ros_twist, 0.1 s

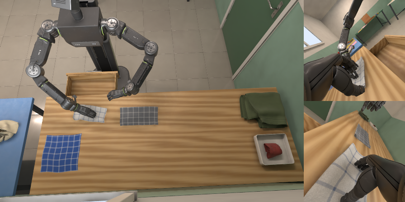R 552 -31 792, 1 2 -100, 24 97 2, 81, tips 11 -6 103, 18 89 104, 3 90 105, -11 90 102, -24 87 86. L 478 179 915, 1 -34 -94, -3 94 -34, 43, tips 12 -11 105, 18 -67 106, 3 -67 105, -11 -68 103, -23 -69 92. Base. Camera 1063 431 2217, -38 2 -92, 5 100 0

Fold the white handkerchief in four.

right_twist: {linear: {x: -0.004, y: -0.029, z: -0.008}, angular: {x: 0.03, y: 0.07, z: -0.46}}
right_gripper: {position: 0.080}
right_thumb: {thumb_x: 0.010, thumb_y: 0.003, thumb_z: -0.002}
right_index: {index_x: 0.000, index_y: 0.000, index_z: 0.000}
right_middle: {middle_x: 0.000, middle_y: 0.000, middle_z: 0.000}
right_ring: {ring_x: 0.000, ring_y: 0.000, ring_z: 0.000}
right_little: {little_x: 0.000, little_y: 0.000, little_z: 0.000}
left_twist: {linear: {x: 0.000, y: 0.000, z: 0.000}, angular: {x: 0.00, y: 0.00, z: 0.00}}
left_gripper: {position: 0.043}
left_thumb: {thumb_x: 0.000, thumb_y: 0.000, thumb_z: 0.000}
left_index: {index_x: 0.000, index_y: 0.000, index_z: 0.000}
left_middle: {middle_x: 0.000, middle_y: 0.000, middle_z: 0.000}
left_ring: {ring_x: 0.000, ring_y: 0.000, ring_z: 0.000}
left_little: {little_x: 0.000, little_y: 0.000, little_z: 0.000}
cmd_vel: {linear: {x: 0.000, y: 0.000}, angular: {z: 0.00}}
